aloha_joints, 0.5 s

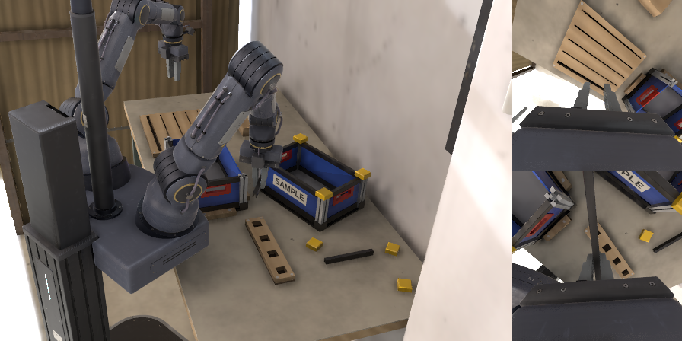R joints 22 16 27 128 -40 45 6, 340 -216 164, 1 1 -100, 48 -88 -1, 11. L joints -5 44 -39 64 8 71 -27, 561 398 223, 0 0 -100, -1 -100 0, 26. Torso joints 580. Base. Camera -705 -1095 1086, 64 55 -54, 67 -74 4
[-0.080, 0.762, -0.688, 1.111, 0.144, 1.241, -0.466, 0.24, 0.388, 0.286, 0.477, 2.237, -0.689, 0.786, 0.103, 0.10, 0.580, 0.000, 0.000, 0.000]

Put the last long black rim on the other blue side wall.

[-0.080, 0.761, -0.688, 1.112, 0.144, 1.241, -0.467, 0.24, 0.115, 0.577, 0.533, 2.008, -0.790, 0.905, 0.116, 0.00, 0.580, 0.000, 0.000, 0.000]
